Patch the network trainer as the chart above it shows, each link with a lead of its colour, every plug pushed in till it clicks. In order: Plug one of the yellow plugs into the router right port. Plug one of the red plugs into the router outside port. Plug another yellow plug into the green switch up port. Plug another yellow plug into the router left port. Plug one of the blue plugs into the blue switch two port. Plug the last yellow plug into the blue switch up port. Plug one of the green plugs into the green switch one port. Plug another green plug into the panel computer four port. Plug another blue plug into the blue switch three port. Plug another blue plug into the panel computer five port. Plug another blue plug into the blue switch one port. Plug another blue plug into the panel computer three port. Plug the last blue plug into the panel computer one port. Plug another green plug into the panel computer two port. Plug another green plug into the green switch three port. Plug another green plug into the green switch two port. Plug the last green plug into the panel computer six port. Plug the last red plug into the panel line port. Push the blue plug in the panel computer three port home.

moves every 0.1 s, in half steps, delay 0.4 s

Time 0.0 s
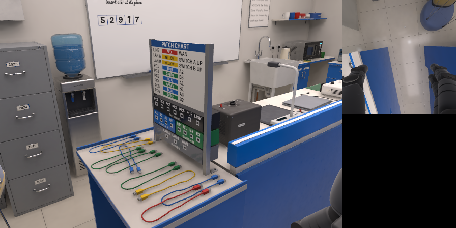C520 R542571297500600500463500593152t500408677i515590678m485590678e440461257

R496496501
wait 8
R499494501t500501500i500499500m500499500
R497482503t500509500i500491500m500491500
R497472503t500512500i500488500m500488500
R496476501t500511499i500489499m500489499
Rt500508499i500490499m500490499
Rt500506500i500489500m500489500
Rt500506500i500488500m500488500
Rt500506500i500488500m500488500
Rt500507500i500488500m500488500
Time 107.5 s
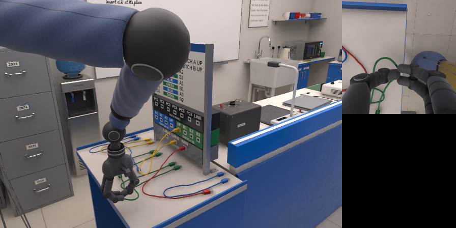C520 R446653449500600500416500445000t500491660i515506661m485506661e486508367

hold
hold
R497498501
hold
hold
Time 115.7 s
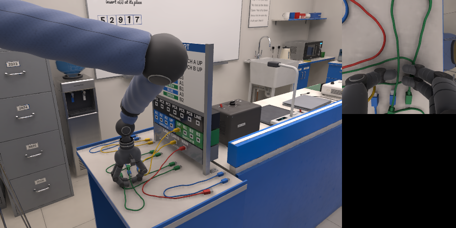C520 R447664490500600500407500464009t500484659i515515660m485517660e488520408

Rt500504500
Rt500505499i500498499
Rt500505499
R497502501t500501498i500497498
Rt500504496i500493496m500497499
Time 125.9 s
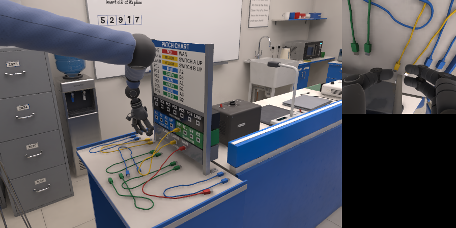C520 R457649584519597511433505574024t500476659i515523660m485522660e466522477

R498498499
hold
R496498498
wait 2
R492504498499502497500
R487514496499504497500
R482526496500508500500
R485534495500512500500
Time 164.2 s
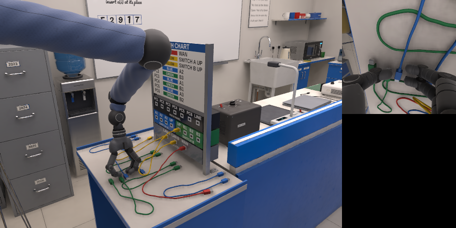C520 R439663504509596472577511563026t500474659i515523660m485523660e479518454

R498498499t500505500i500495500m500495500
R499498497
R502498496t500504500
Rt500503500i500495500m500495500
Rt500503500i500495500
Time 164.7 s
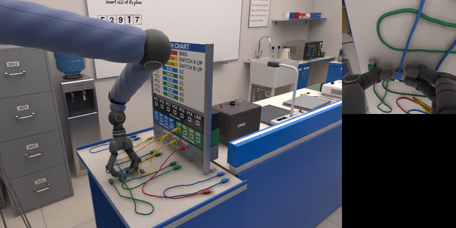C520 R439663504509596472577511563024t500475659i515522660m485523660e479518454

Rt500503500i500495500m500495500
Rt500503500i500495500m500495500
Rt500504500i500495500m500495500
Rt500501499i500499499m500499499
Rt500505496i500497497m500495496
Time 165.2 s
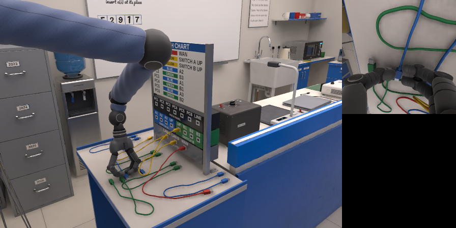C520 R440663503509596472577511563010t500482658i515515660m485515660e479518453

Rt500510493i500494495m500492494
Rt500511493i500492496m500490495
Rt500512493
Ri500492496m500489494
hold
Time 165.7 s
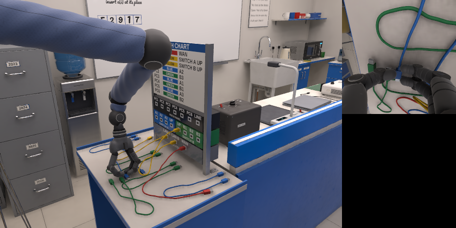C520 R439663503509596472577511563007t500483658i515512659m485514660e479518453

R497500501
hold
hold
R497492505
R497486510503502499500
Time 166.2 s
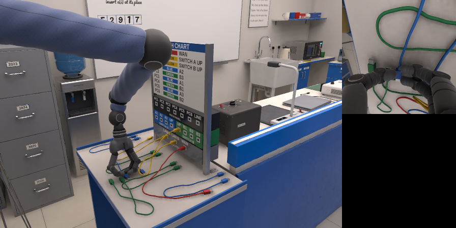C520 R440663503509596473577510563007t500483658i515512659m485514660e479518453

R498486521505502498500t500512493i500494498m500487493
R499492529505502498500t500510495i500496499m500485492
R499498533507500499500m500483491
R500506531507500499500
R501510521i500498500m500481489
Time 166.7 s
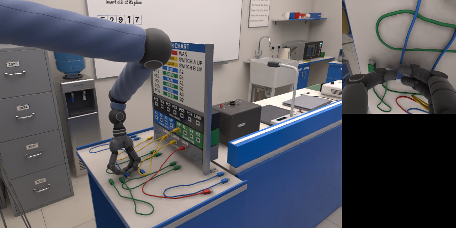C520 R440661505510596474578509562002t500486657i515505656m485516662e479517453

R501510512503502499500
R497506505
hold
hold
R497498501500500500500t500509497m500481488
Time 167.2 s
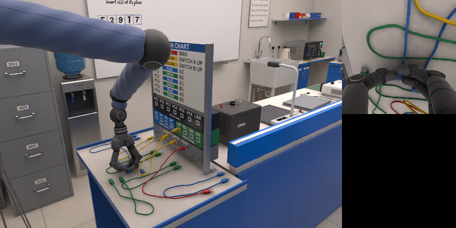C520 R440662512510597478578506562000t500487657i515502656m485517663e479518455

hold
hold
hold
hold
Rt500507496m500487493
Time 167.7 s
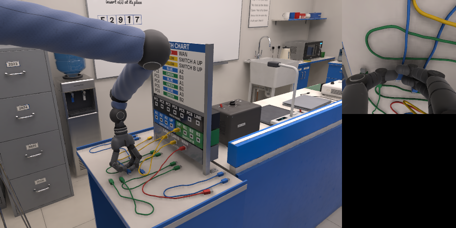C520 R440662512510597479579505562000t500486658i515501656m485516663e479519455

Rt500502499m500497499
Rt500499500i500501500m500501500
Rt500497500i500503500m500503500
Rt500496500i500504500m500504500
Rt500493500i500512502m500507500
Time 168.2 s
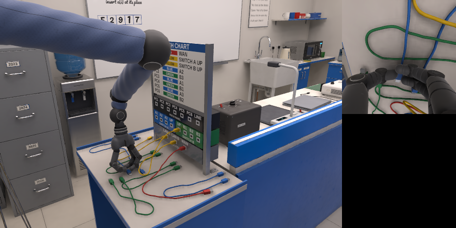C520 R440662512510597479578505562000t500486659i515501656m485516662e479519455

Rt500492500i500517503m500507499
Ri500515503m500503498
Rt500497499
Ri500505501m500499499
hold
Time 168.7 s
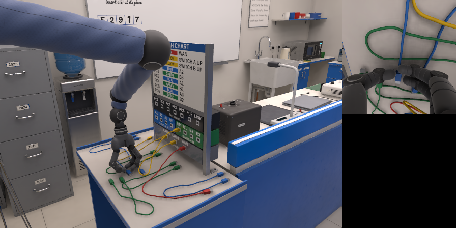C520 R440662512510597479578505562013t500480659i515509657m485521662e479519455

hold
Ri500501501
hold
hold
Rt500501500
hold
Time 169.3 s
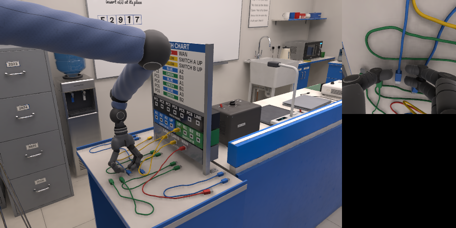C520 R440662512510597479578505562024t500476658i515523660m485523660e479519455

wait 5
R498500499
hold
R497500501
hold
hold
Rt500501501i500498500m500498500
R501500498t500504501i500495500m500495500
R504506495t500504500i500495500m500495500
R503506495t500504500i500495500m500495500
Rt500503500i500495500m500495500
Rt500503500i500496501m500495500
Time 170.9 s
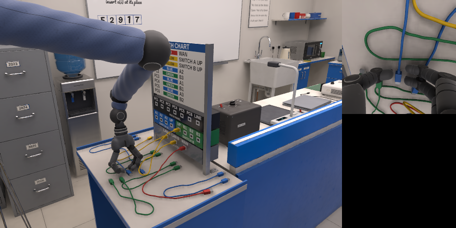C520 R440663512510597479578505562023t500476658i515523660m485523660e478519455

R498498499t500499500i500496501m500499500
Ri500496500
Ri500495500m500501499
Ri500495500
hold
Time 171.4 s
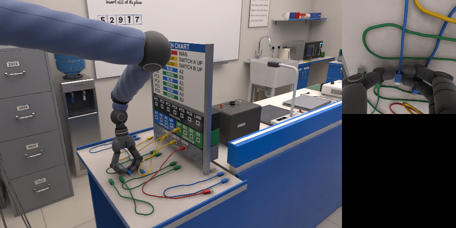C520 R441664512510597479578505562011t500481659i515515660m485516661e479520454

Ri500495500
Ri500495500
Ri500495500
Rt500505498i500498498m500498499
Rt500510495i500495496m500494497
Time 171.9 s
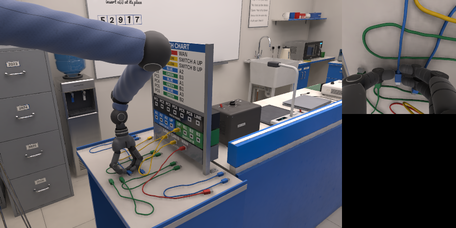C520 R441664512510597479578505562010t500480659i515509660m485516660e479519454

Rt500513494i500492495m500491496
Rt500510495i500493496m500492497
Rt500510495i500492496m500491496
Rt500512494i500491495m500490496
Ri500490494m500489495
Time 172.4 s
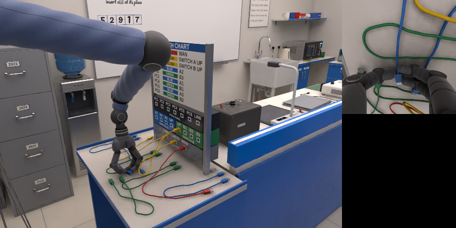C520 R441664511510597479578505562008t500481658i515507660m485516660e479519454

R497498501t500513493
R496492498t500518489i500486491m500484492
R493486496i500485491
R487472494t500515491i500487493m500488494
R481458493t500514492i500488494m500489495
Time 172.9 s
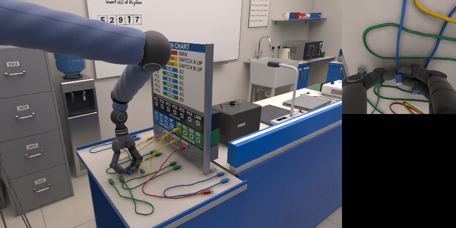C520 R441664512510597479578505562006t500482658i515507660m485516660e479519454

R478442496502492501500i500488493
R475428501503482504500t500515491i500487492m500488494e512452493
R480418513505470504500e513438495
R487414527506460505500t500517490i500485491m500487493
R496422540508452506500t500519488i500484490m500485492
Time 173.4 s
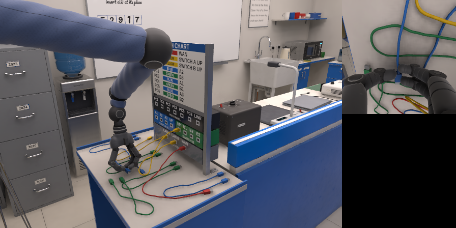C520 R439658510510597479578505562005t500483659i515507661m485514660e480517453

R506430552509448504500t500520487i500483489m500484491
R513442560508446502500e503448504
R518452562509444500500e501454503
R523460567510442498500e504462495
R527468564510444498500
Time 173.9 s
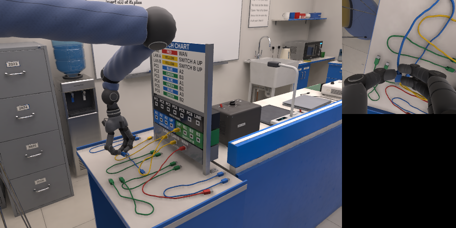C520 R436638516512599488556503583005t500483659i515507661m485514660e483502451

R530474566509444495500
R535476570510444494500
R536482571509446491500
R540486573509446491500
R544492575509450491500e497482510
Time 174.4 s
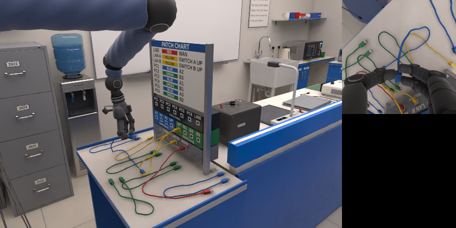C520 R441627533514599503507496600005t500483659i515507661m485514660e483490452

R550496576509456491500e495482515
R553500570506468492500
R549506559504484495500
R542506547
R532508531
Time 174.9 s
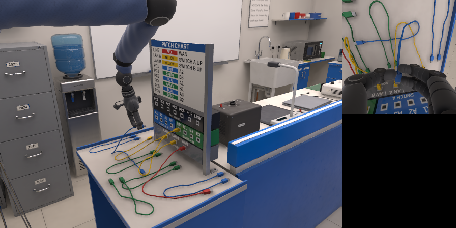C520 R453623553515597518458490590005t500483659i515507661m485514660e483485454

R520506519501500498500
R509502509t500518488i500484490m500485492
R503500504t500515491i500487492m500488494
R499498502
hold
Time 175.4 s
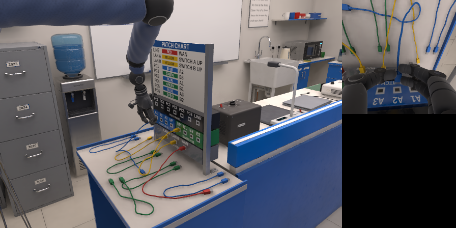C520 R466625567515596523445489583005t500483659i515507661m485514660e481486458

hold
R499496502503500499500
R502494505
R505492507503500499500e500500500
R507492508504500500500e503498499
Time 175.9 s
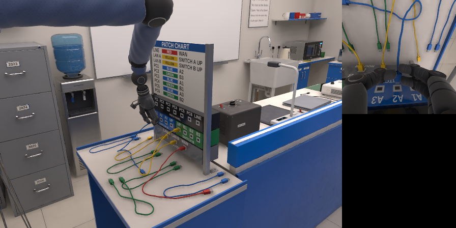C520 R467625569516596523445489583005t500483659i515507661m485514660e481487459

R505494507e502502496
R506496505503500499500
R504500506
R504502506
R504502506
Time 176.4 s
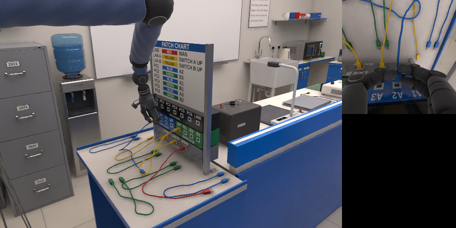C520 R469624570516595526445487582005t500483659i515507661m485514660e481486458

R505502504
R503498504t500517490i500485491m500486493
R503496504t500519488i500484490m500485492
Rt500521487i500482489m500484491
hold
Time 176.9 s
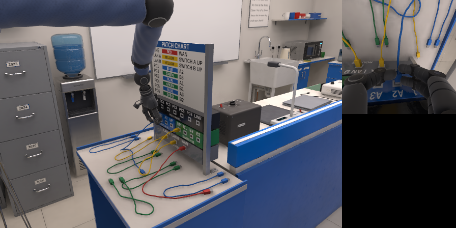C520 R471625572517595527445486582005t500483659i515507661m485514660e481487458

Ri500482488
Rm500483491
hold
R498498504
R502498505
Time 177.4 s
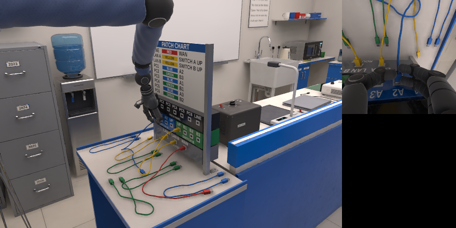C520 R472625572517595527445486582004t500483660i515507662m485514660e481487458

R505498507
R509498509
R513498511
R515498514
R517498515
R512500512
